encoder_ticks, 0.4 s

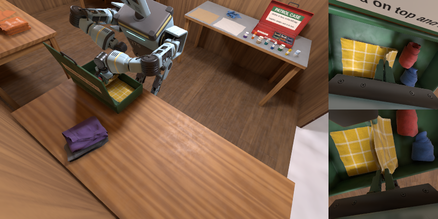R joints 134 8 -109 118 95 -76 107, 353 -12 114, 9 -13 -99, 0 -99 13, 11. L joints 124 13 -103 92 -80 72 76, 481 -15 111, -2 -12 -99, -1 -99 12, 3. Torso joints 407. Base. Camera 959 709 941, -53 -25 -81, -56 82 11
3576,2136,812,3394,3134,1179,3261,11,3463,2198,872,3100,1139,2862,2914,3,407,0,0,2048

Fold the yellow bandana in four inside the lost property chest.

3549,2061,797,3327,3131,1165,3268,6,3434,2263,866,3144,1111,2822,2894,2,408,0,0,2048
